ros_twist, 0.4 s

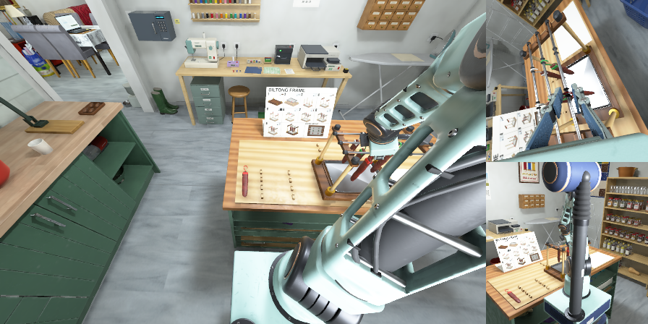R 425 -344 287, 35 -57 -75, -89 6 -46, 23. Base. Camera -3 137 718, 65 2 -76, 3 -100 0

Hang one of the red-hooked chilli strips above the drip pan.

twist: {linear: {x: 0.000, y: 0.001, z: -0.007}, angular: {x: 0.00, y: 0.00, z: 0.00}}
gripper: {position: 0.014}
cmd_vel: {linear: {x: 0.000, y: 0.000}, angular: {z: 0.000}}
